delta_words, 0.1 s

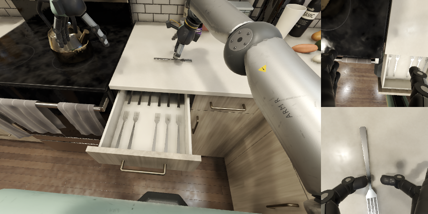R 71 401 636, -34 93 14, 14 -10 99, 20, tips 0 -20 129, 23 99 132, 0 17 130, -23 99 132. L -266 258 488, 0 100 0, 100 0 -9, 126, tips 0 76 145, 23 -74 147, 0 -74 147, -23 -74 147. Camera 572, 0 79 61, 100 0 0

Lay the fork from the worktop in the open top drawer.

R right 1 down 1 close 1t500500499i500504497m500500500r500504497 L right 0 tipaway 0
